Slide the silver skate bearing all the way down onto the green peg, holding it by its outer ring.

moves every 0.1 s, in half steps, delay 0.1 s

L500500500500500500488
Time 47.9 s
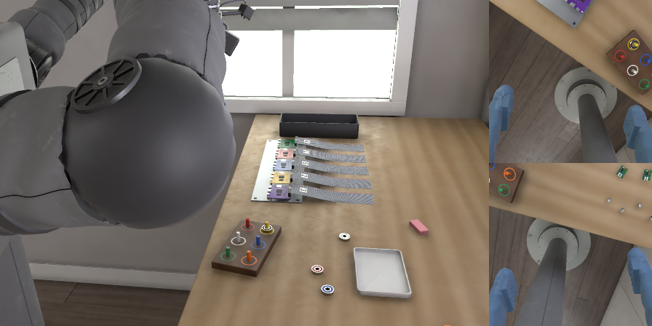C524 R471567396500600500528500404124e486524316 L479572493500600500529500404124e420510552

L510504496
L525510488500502497476
L552522475501504493500
L577534463503506489477
L598544452502506486500
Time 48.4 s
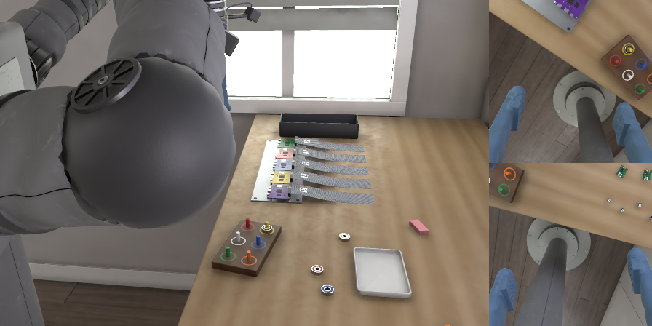C524 R471567396500600500528500404124e486524316 L484574491502600500527500404095e423509550

L610550445504508484488
L616554442502508483500
L617558441502508483488
L619562442501508482500
L618564444501508482488
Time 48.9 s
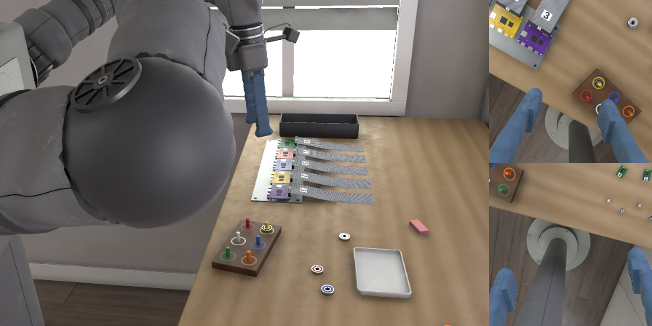C524 R471567396500600500528500404124e486524316 L507585479512599503522500403064e442509540

L616568445502508480500
L613570445502508480488
L610574445502508480500
L609580447502508480500
L604588449501508482500
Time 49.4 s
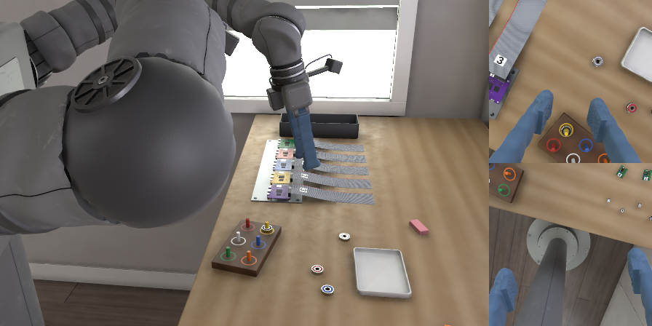C524 R471567396500600500528500404124e486524316 L533601467525597504516500401040e462518524

L597596454502508483500
L580598463502508483500
L560594472502508483500
L536578482502506486500
L520558491501504490500
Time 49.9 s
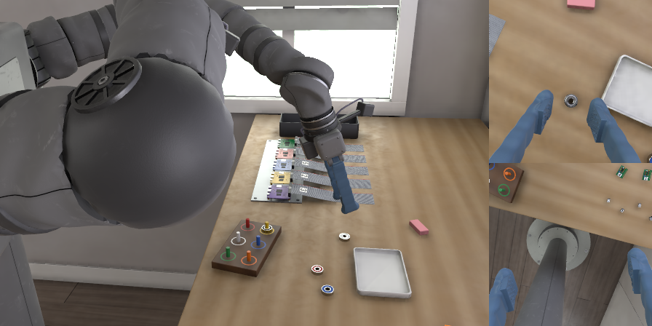C524 R471567395500600500528500404124e486524316 L548619459534594504511500401040e471529515

L510536496
L504518498
hold
L500502500
hold
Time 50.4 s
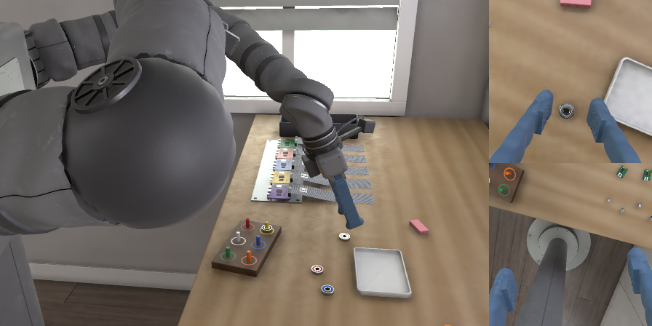C524 R471567395500600500528500404124e486524316 L549625458537593504510500401040e473534513

hold
L501514501500500500492
L503528503
L503544503
L501552501
L500546500
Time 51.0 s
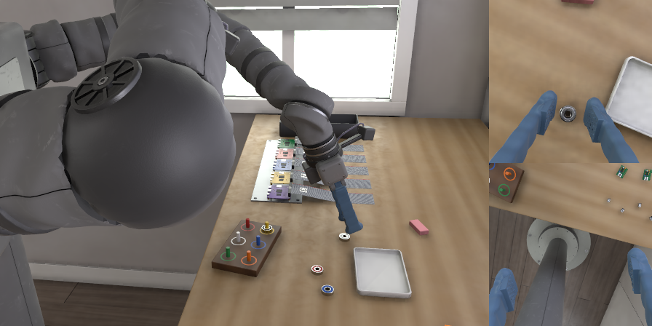C524 R471567395500600500528500404124e486524316 L550631459536593504510500401032e474537513

L500536500
L500526500
L500520500
L500514500
hold
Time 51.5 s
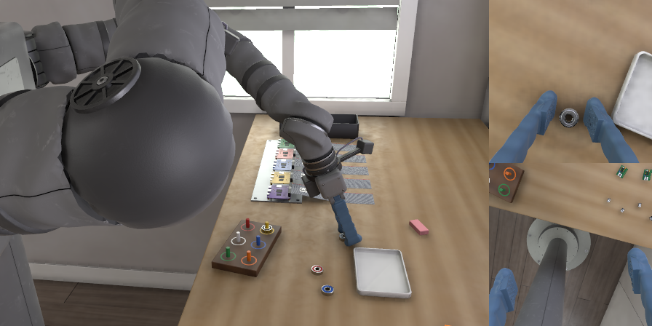C524 R471567396500600500528500404124e486524316 L550635459537593504510500401032e474540512

hold
L499512501500500500490
L499512501500500500490
L499512501500500500490
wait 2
L500510500500502500490
hold
